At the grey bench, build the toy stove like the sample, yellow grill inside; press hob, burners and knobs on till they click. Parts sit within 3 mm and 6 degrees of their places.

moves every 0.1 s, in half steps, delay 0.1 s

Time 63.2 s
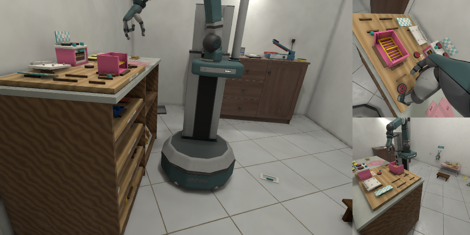C523 R450507526526596504407526473041t515508624i515585626m506544574e542428566

R544500412500478500500
R561500392500472500500
R580500376497468499500
R597498373497466499500
R607498377497466499500
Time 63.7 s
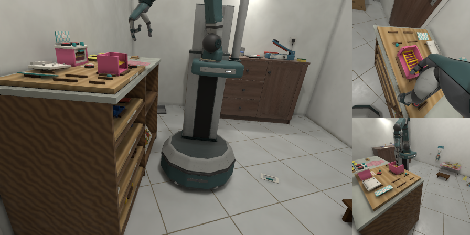C523 R464508503525596509416526453041t515508624i515585626m506544574e544428563

R615500385499466498500
R622502391499466498500
R624512392497466499500
R623522392496468500500
R622534395496468500500
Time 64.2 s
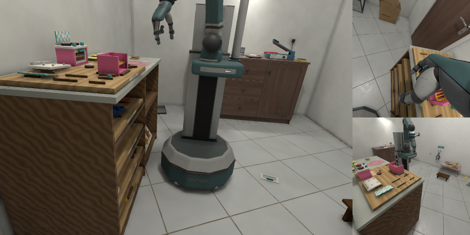C523 R492508474522596516435526429041t515508624i515585626m506544574e547428559

R623542399496468500500
R629546407496470500500
R632548414496472500500
R634552422495472498500
R637556430493472499500
